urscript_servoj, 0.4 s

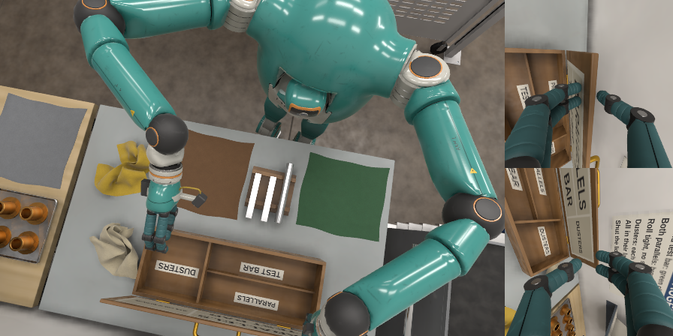R joints 109 67 -73 107 62 -60 61, 622 -121 1195, 81 23 -54, 52 14 84, 20, tips 0 -19 145, 12 18 147, -12 18 146. L joints 110 59 -86 71 -100 71 54, 695 275 1104, 54 15 -83, 80 21 55, 22, tips 0 20 145, 12 -18 146, -12 -19 146. Torso joints 469. Base. Camera 493 23 1804, -15 -7 -99, -45 89 0
servoj([1.9082, 1.1736, -1.2806, 1.8645, 1.0872, -1.0473, 1.0676]) # right
rq_move(215) # right
set_thumb([0.000, -0.019, 0.145]) # right
set_index([0.012, 0.018, 0.147]) # right
set_middle([-0.012, 0.018, 0.146]) # right
servoj([1.9268, 1.0225, -1.4968, 1.2382, -1.7421, 1.2465, 0.9456]) # left
rq_move(212) # left
set_thumb([0.000, 0.020, 0.145]) # left
set_index([0.012, -0.018, 0.146]) # left
set_middle([-0.012, -0.019, 0.146]) # left
set_torso([0.469])
set_base([0.000, 0.000, 0.0000])

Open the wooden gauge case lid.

servoj([1.8184, 1.2906, -1.2560, 1.9165, 0.9678, -0.9218, 1.0764]) # right
set_index([0.012, 0.018, 0.146]) # right
servoj([1.9176, 0.9456, -1.4874, 1.0581, -1.7365, 1.2178, 0.8404]) # left
rq_move(211) # left
